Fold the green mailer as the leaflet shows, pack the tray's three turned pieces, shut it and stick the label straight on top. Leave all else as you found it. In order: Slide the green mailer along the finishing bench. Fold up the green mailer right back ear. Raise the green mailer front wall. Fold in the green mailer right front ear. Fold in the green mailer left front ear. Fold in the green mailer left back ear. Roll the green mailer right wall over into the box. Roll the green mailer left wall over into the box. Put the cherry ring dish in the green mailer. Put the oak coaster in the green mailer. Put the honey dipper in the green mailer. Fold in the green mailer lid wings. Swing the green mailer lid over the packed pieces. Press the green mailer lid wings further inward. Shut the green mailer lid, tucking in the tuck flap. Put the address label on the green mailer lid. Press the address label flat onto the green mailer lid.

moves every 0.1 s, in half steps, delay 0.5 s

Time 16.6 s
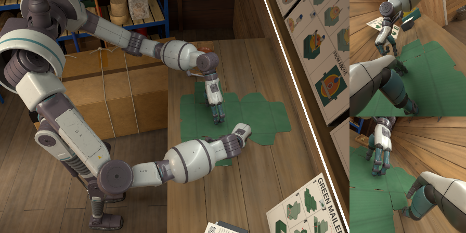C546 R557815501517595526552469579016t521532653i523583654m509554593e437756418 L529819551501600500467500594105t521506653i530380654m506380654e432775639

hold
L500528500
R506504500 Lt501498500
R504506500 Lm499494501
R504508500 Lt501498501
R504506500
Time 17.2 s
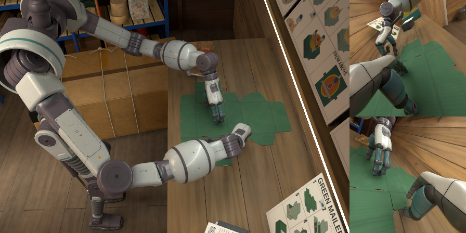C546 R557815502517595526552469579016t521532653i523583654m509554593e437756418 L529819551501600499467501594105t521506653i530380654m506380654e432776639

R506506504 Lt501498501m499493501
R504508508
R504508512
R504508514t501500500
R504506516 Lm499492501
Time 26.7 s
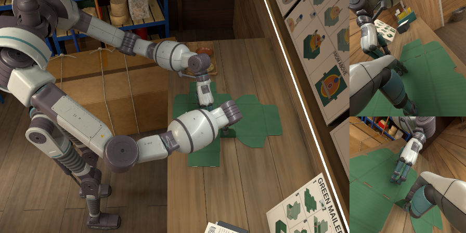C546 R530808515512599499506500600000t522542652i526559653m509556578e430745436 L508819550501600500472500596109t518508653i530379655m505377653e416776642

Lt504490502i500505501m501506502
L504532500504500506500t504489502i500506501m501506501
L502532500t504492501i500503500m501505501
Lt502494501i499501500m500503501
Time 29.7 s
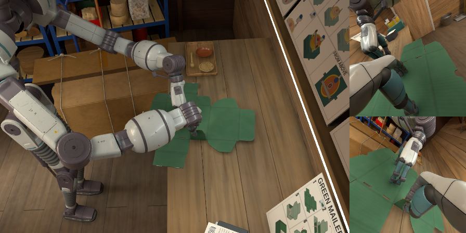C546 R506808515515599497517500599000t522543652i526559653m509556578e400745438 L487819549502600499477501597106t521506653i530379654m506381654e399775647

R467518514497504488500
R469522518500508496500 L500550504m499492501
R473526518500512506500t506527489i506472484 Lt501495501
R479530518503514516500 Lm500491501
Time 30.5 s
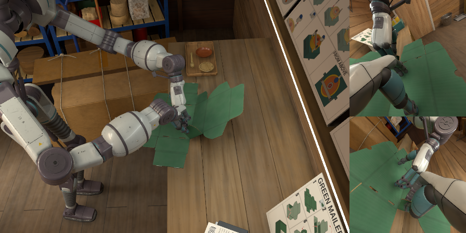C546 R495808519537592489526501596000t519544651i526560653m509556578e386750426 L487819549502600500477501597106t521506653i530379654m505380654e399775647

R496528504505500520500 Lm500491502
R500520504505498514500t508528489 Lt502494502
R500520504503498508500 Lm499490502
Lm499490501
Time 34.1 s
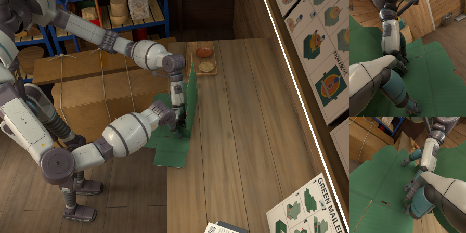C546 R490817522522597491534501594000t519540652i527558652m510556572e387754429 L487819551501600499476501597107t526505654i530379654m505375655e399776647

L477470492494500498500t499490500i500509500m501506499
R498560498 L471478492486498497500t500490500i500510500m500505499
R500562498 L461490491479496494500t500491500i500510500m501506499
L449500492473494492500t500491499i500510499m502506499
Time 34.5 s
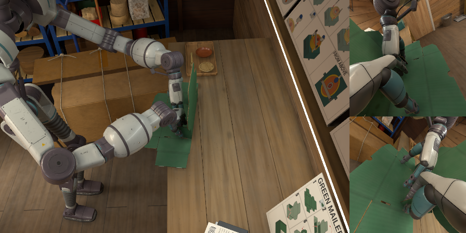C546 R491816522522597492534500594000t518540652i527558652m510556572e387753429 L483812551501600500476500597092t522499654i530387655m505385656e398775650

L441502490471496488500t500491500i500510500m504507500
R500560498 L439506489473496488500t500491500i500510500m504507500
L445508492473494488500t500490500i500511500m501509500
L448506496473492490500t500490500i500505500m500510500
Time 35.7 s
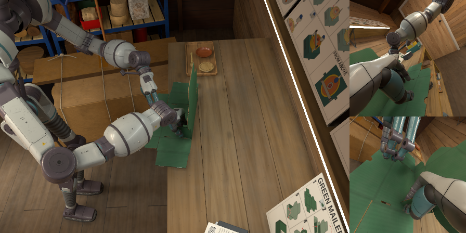C546 R491817522522597491534501594000t518540652i527557652m510555572e387753430 L455805547521588457464548580034t522470653i529417654m506413654e356790666

L487528485t500501500i500499500m500501500
L495532480496498500500i500497501
L499532480m500499501e487512483
L501526488e489508487
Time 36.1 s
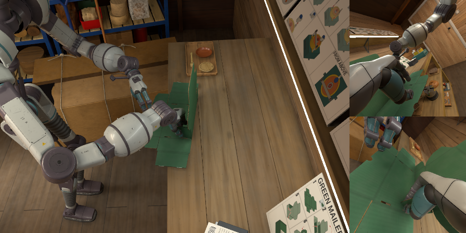C546 R491817522522597491534501594000t518540652i527557652m510555572e387753430 L445805546529579445463562569030t522467653i530417654m506415654e340793669

hold
hold
hold
hold
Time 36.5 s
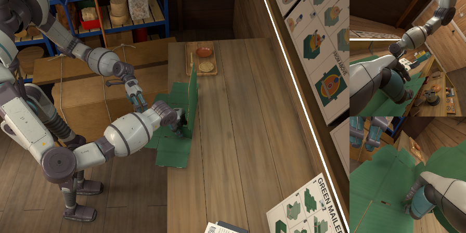C546 R491817522522597491534501594000t518540652i527557652m510555572e387753430 L442810542531576442462565566031t521467653i530416655m506416654e335795667

hold
L508506497
L510508497
L514510497
L514510499
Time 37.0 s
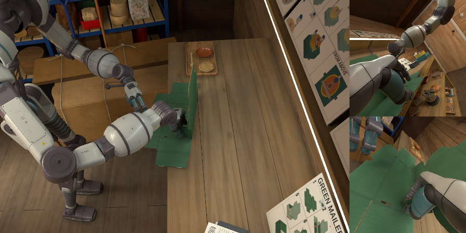C546 R491817522522597491534501594000t518540652i527557652m510555572e387753430 L442811542531576442462565566031t521468653i530416655m506416654e335795666

hold
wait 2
Le511492513
Le533474540
Le552458556
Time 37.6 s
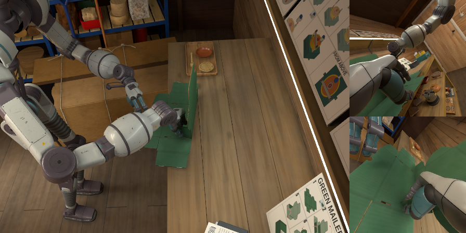C546 R491817522522597491534501594000t518540652i527557652m510555572e387753430 L443812542531576442462565566031t521468653i530416655m506416654e335795665

Le559450560
Le558450552
L506506498e554454546
Le551456538
Le547460533
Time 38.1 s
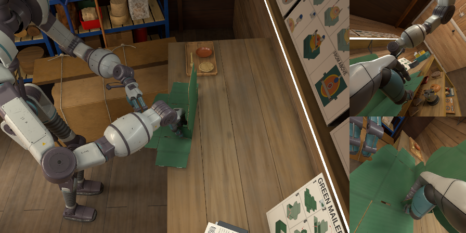C546 R491817522522597491534501594000t518540652i527557652m510555572e387753430 L443812542531576443462565566031t521468653i530416655m506416654e341791672

R500556496 Le542462529
Le538466523
Le534470520
hold
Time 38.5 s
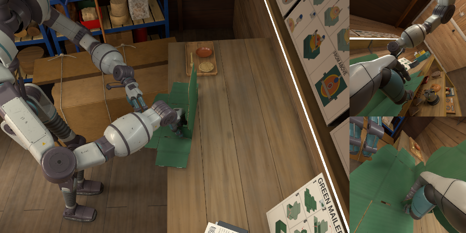C546 R491817522522597491534501594000t518540652i527557652m510555572e387753430 L443812542531576443462565566031t521468653i530416655m506416654e351782681

Le525478512
hold
Le525478510
hold
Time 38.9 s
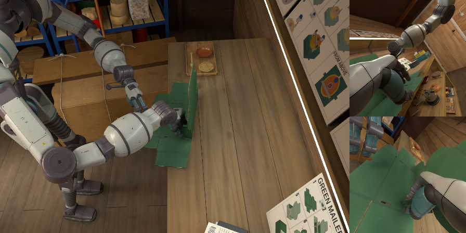C546 R491817522522597491534501594000t518540652i527557652m510555572e387753430 L443812542531576443462565566031t521468653i530416655m506416654e358776685

Le519482509
hold
hold
L506506498500502502500e514488505
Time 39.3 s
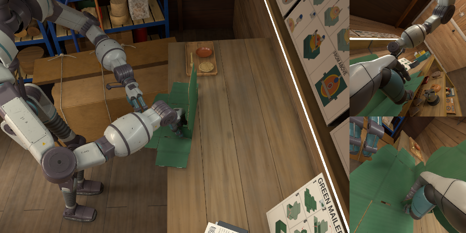C546 R491817522522597491534501594000t518540652i527557652m510555572e387753430 L443812542532576443462565566031t521468653i530416655m506416654e362772687

Le519484507
hold
Le510490505
L506506500
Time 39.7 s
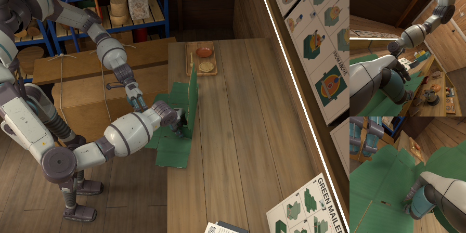C546 R491817522522597491534501594000t518540652i527557652m510555572e387753430 L443812542531576443462565566031t521468653i530416655m506416654e364770688

Le510490505
hold
L512518495
L515542489502498500500
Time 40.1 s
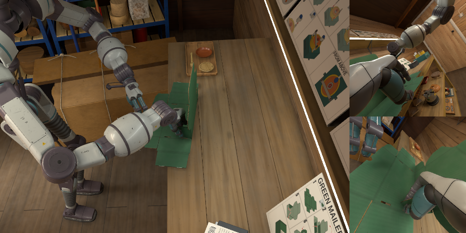C546 R491817522522597491534501594000t518540652i527557652m510555572e387753430 L443812542531576442463565566031t521468653i530416655m506416654e367768689

L523556486502496500500
L529552486500496500500
L537536487
L543522491
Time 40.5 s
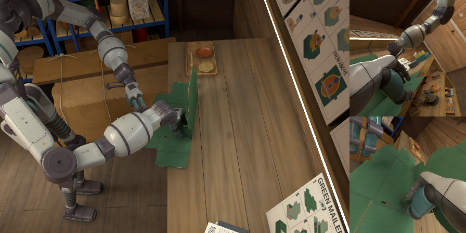C546 R491817522522597491534501594000t518540652i527557652m510555572e387753430 L443812542531576442463565566031t521468653i530416655m506416654e368767690

L540506493
L524494496
L512482499502498502500
L510474501504496502500e513482511
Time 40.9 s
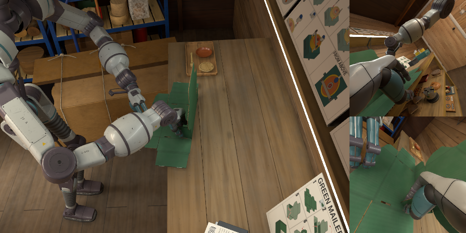C546 R491817522522597491534501594000t518540652i527557652m510555572e387753430 L447821539533576443462566565031t521468653i530416655m506416654e368773684

L516468503506494504500t499498500
L524464504506490506500
L535464507509486507500
R498556494 L543466507509482507500t499495500
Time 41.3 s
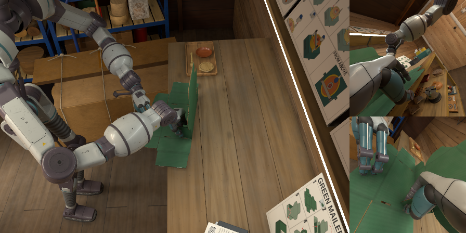C546 R491817522522597491534501594000t518540652i527557652m510555572e387753430 L451819539533576444461565565032t522469653i530416655m506416654e371771683

L550468504509480507500
L552470498509480507500t498494500
L556474492511480507500
L553482490511480509500t496494499
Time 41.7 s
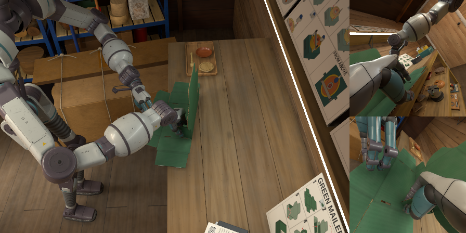C546 R491817522522597491534501594000t518540652i527557652m510555572e387753430 L455812540535579449455561565034t522471654i530416655m506416654e375767685

L551488488511482509500t496495498
L545496489511484509500
L539500489509486507500t496495498
L529504492506490506500t496495498
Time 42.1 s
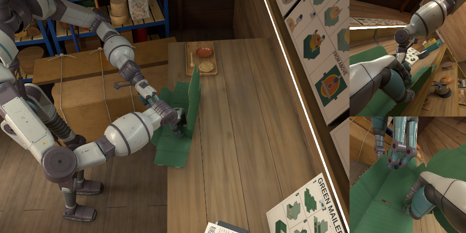C546 R491817522521597491534501594000t518540652i527558652m510555572e388753430 L465805540537584460442554561032t524469654i530416655m506416654e380766682

L514506493502488500500
L493510492497480492500
L471516490493470484500e423582464
L457518489491462481500e398598451
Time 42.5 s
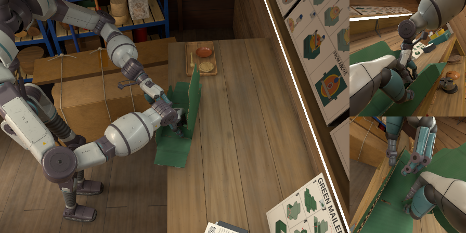C546 R491817522521597491534501594000t518540652i527558652m510555572e388753430 L471803539536588468434548557032t522468653i530416655m506416654e387767676

L457516491488462479500t501498500e389598440
L463518491491466481500e395588438
L471518490487472483500t502499501
L473522484475480486500t502499501
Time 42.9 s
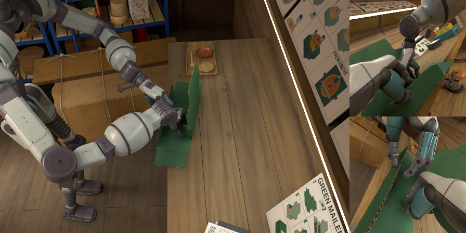C546 R491817522521597491534501594000t518540652i527558652m510555572e388753430 L470803538543586472429551547029t518466652i530416655m506417654e380776671

L470532480461484485500t502500500e377562443
L468538474452484481500t502500500e362560428
L469540458457486483500t502501500
L477532434471492488500t501502500
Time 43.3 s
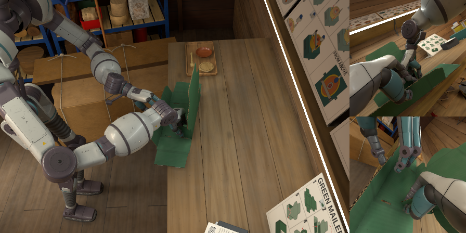C546 R491817522521597491534501594000t518540652i527558652m510555572e388753430 L462804537560577477427564526029t519466653i530416655m506416654e360792660

L488526415486496495500e484526419
L497520406e517518427
L509510411e527514428
L518500420e525510430
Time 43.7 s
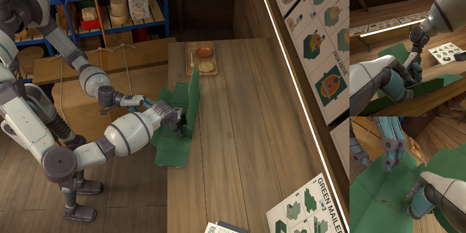C546 R491817522521597491534501594000t518540652i527558652m510555572e388753430 L455809530571559463435576495029t522466653i530416655m506416654e337803647

L534482445
L548468476
L559458508
L559458532
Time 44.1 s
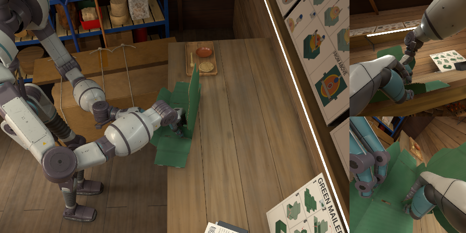C546 R491817522521597491534501594000t518540652i527557652m510555572e388753430 L454811515573557461436576492031t522467653i530416655m506416654e337808631

L552466548
L541480563t499498500e505492544
L518482559e491494545
L487470539e483496539
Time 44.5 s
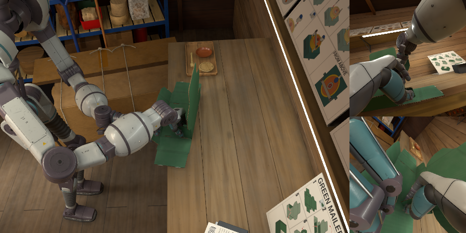C546 R491817522521597491534501594000t518540652i527557652m510555572e388753430 L462804509573557461436576492032t522469653i530416655m506416654e343808624

L461460521500500500500e478498532
L451456514t498499500e474500528
L462466527496502504500e481494540
L484486551491504515500t500501500e491484565
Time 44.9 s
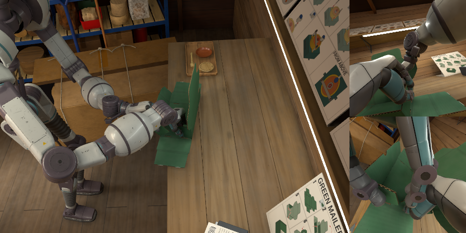C546 R491817522521597491534501594000t518540652i527557652m510555572e388753430 L467798521572557461436576492031t522468653i530416655m506417654e346806631

L502506582486508523500e499470596
L508512602484510529500e505456622
L506514610482512533500e508440636
L506512612480512534500e511426642
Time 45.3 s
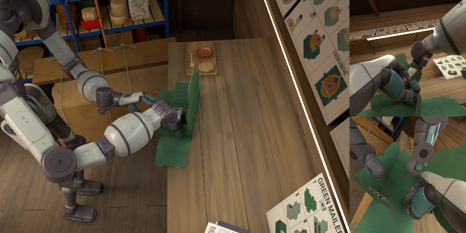C546 R491817522521597491534501594000t518540652i527558652m510555572e388753430 L457789526571557460435575491030t520467653i530416655m506416654e342805638

L508514612480512534500e511414642
L510522612481510536500e510402638
L518526605482512533500
L523534595484516527500
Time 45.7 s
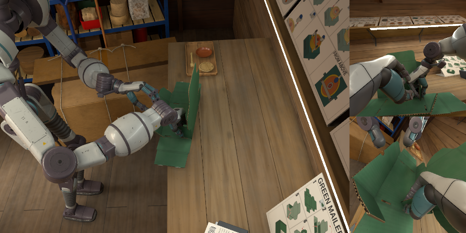C546 R491817522521597491534501594000t518540652i527557652m510555572e388753430 L456790543558564450422562488031t521468653i530416655m506416654e342797660

L528542586488518521500
L534546580487520517500
L540548573489520515500
L541552571489520515500e554402554
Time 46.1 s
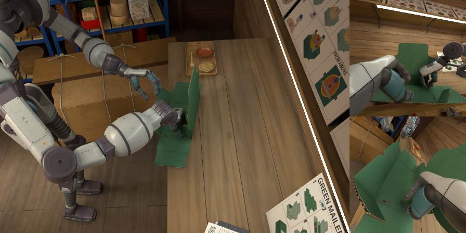C546 R491817522521597491534501594000t518540652i527557652m510555572e388753430 L456793564539567436410541488031t521468653i530416655m506416654e344778688

L539550567489518513500e561406544
L537548563491518513500
L532548556491516513500
L536542553493516513500
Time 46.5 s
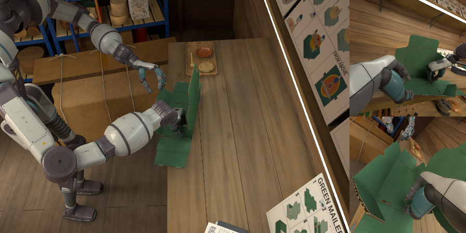C546 R491817522521597491534501594000t518540652i527557652m510555572e388753430 L461802582520564425404528498031t521468653i530416655m506416654e348760703

L532542548493514511500
L524526532496510506500
hold
hold
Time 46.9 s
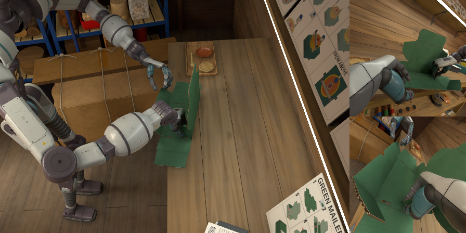C546 R491817522521597491534501594000t518540652i527557652m510555572e388753430 L466809593508559420403522507031t521468653i530416655m506416654e360743710

L506506498
hold
L513510483500502502500
L523514456500504502500
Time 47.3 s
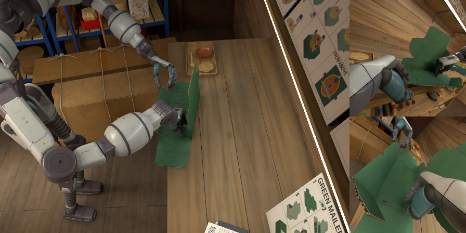C546 R491817522521597491534501594000t518540652i527557652m510555572e388753430 L469814600499556417402518513031t521468653i530416655m506416654e367737710

L540506439500506502500
L554492444
L561474453
L553464456
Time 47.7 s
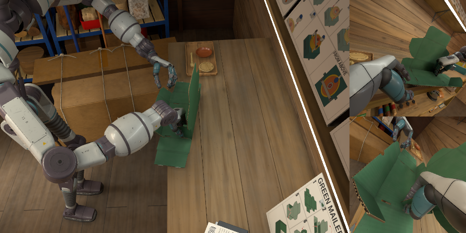C546 R491817522521597491534501594000t518540652i527557652m510555572e388753430 L469814599499557418402517513031t521468653i530416655m506416654e368737710

L542462449
L529468436t502498500
L519482432500500502500
L511498439500498506500
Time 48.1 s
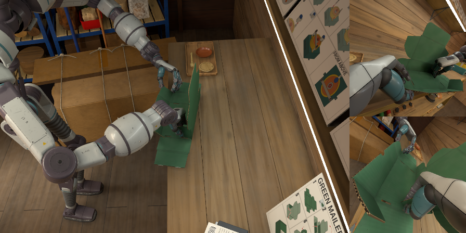C546 R491817522521597491534501594000t518540652i527557652m510555572e388753430 L478811588496556418403517516032t520469653i530416655m506416654e379737704

L520508476501494512500t503498500
L538512527504488522500
L563512567504482524500
L580520576503480520500t501500500
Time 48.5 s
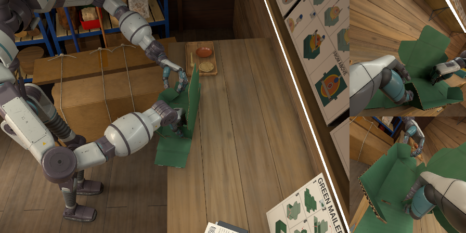C546 R491817522521597491534501594000t518540652i527557652m510555572e388753430 L482805578496556418403517516032t520468653i530416655m506416654e387735700

L587530564503482514500t499501500
L594530549503482508500
L595528531502484504500
L588526499
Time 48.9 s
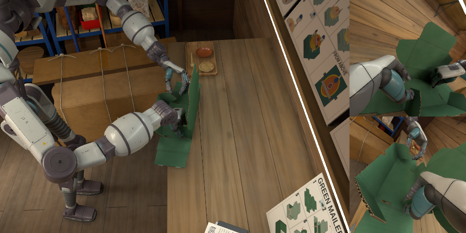C546 R491817522521597491534501594000t518540652i527557652m510555572e388753430 L489805580496557418401506509030t522467653i530416655m506416654e393727699

L566516469
L518510449
L470508448
L439506462
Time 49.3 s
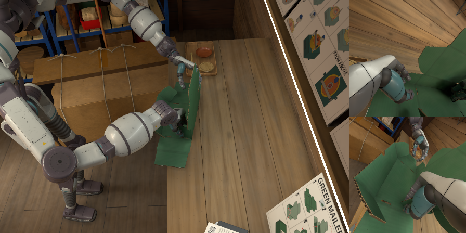C546 R491817522521597491534501594000t518540652i527557652m510555572e388753430 L507811592502557418400499496031t522467653i530416655m506416654e400725694

L432502477
L434504479
L449504486
L471506516
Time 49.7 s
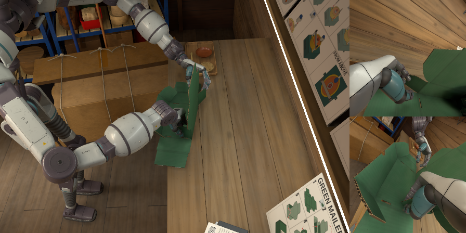C546 R491817522522597491534501594000t518540652i527557652m510555572e388753430 L508811583503558418400499496031t522468653i530417655m506416654e404727689

L492504553498496500500
L499504572498488500500
L499504564500484502500
L503504536
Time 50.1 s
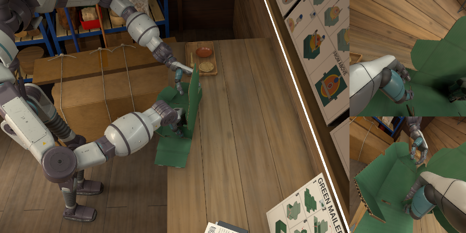C546 R491817522521597491534501594000t518540652i527557652m510555572e388753430 L495810580504558419400499495031t522468653i530416655m506416654e395733695

L507504508500496500500
hold
hold
hold
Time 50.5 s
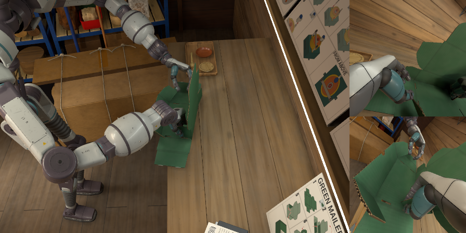C546 R491817522521597491534501594000t518540652i527557652m510555572e388753430 L493810593510558419401499487031t522468653i530416655m506416654e385734702

Lt500506501i500491500m500497500
Lt499528502i500469498m500481500
Lt499553494i500449491m499452494
Lt498561481i500439477m500437482
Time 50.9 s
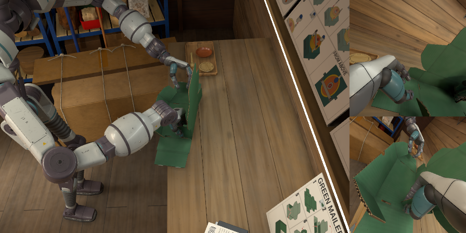C546 R491817522521597491534501594000t518540652i527557652m510555572e388753430 L493810593511558419401500487031t522468653i530416655m506416654e384735702

Lt500547476m500448478
Lt499525483i500477485
Lt502509492m500489492
Lt501503496m500496497
